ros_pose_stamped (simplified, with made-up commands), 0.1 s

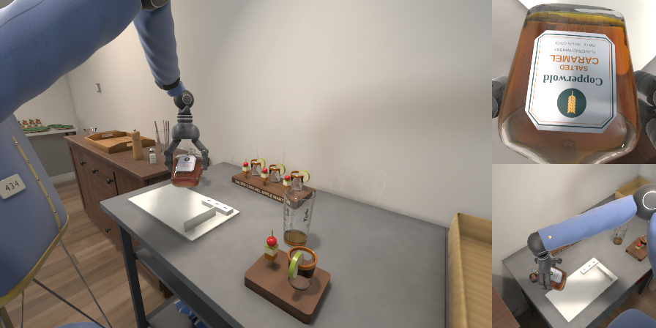R 587 209 96, -3 -10 -99, -95 33 0, 115, tips 0 -72 177, 15 65 178, -15 67 178. Base. Camera 529 -701 401, 31 90 -32, 95 -32 1
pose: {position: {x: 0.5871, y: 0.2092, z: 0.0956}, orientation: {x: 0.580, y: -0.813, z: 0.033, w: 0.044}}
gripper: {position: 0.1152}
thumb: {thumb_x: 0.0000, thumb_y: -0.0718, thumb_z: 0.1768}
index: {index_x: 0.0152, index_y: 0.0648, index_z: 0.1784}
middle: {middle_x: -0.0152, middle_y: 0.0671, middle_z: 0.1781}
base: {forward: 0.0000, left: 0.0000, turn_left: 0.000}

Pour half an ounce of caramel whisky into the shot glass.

pose: {position: {x: 0.5870, y: 0.2093, z: 0.0996}, orientation: {x: 0.581, y: -0.812, z: 0.034, w: 0.044}}
gripper: {position: 0.1003}
thumb: {thumb_x: 0.0000, thumb_y: -0.0404, thumb_z: 0.1768}
index: {index_x: 0.0152, index_y: 0.0391, index_z: 0.1780}
middle: {middle_x: -0.0152, middle_y: 0.0422, middle_z: 0.1781}
